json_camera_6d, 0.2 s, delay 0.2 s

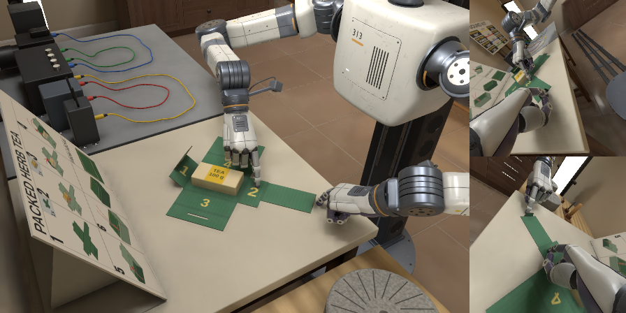R 27 27 1006, -1 79 62, 17 61 -78, 0, tips 33 78 94, 29 111 121, 5 40 64, -10 37 59, -22 38 55. L 225 140 879, -9 73 68, 74 51 -44, 0, tips 33 -79 95, 29 -110 121, 6 -40 64, -10 -38 59, -22 -37 54. Base. Camera 1462, 1 -78 -63
{"right": {"position": [0.027, 0.027, 1.006], "rotation": [0.985, -0.102, 0.140, 0.173, 0.608, -0.775], "gripper": 0.000, "thumb": [0.033, 0.078, 0.094], "index": [0.029, 0.111, 0.121], "middle": [0.005, 0.040, 0.064], "ring": [-0.010, 0.037, 0.059], "little": [-0.022, 0.038, 0.055]}, "left": {"position": [0.225, 0.140, 0.879], "rotation": [0.665, -0.466, 0.584, 0.742, 0.507, -0.440], "gripper": 0.000, "thumb": [0.033, -0.079, 0.095], "index": [0.029, -0.110, 0.121], "middle": [0.006, -0.040, 0.064], "ring": [-0.010, -0.038, 0.059], "little": [-0.022, -0.037, 0.054]}, "base": [0.000, 0.000, 0.000]}

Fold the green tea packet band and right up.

{"right": {"position": [0.027, 0.035, 1.013], "rotation": [0.985, -0.104, 0.138, 0.173, 0.621, -0.764], "gripper": 0.000, "thumb": [0.033, 0.078, 0.095], "index": [0.029, 0.110, 0.122], "middle": [0.005, 0.040, 0.064], "ring": [-0.010, 0.037, 0.058], "little": [-0.022, 0.038, 0.055]}, "left": {"position": [0.217, 0.139, 0.881], "rotation": [0.664, -0.467, 0.584, 0.743, 0.503, -0.442], "gripper": 0.000, "thumb": [0.033, -0.078, 0.095], "index": [0.028, -0.110, 0.121], "middle": [0.006, -0.040, 0.064], "ring": [-0.010, -0.038, 0.059], "little": [-0.022, -0.038, 0.054]}, "base": [0.000, 0.000, 0.000]}
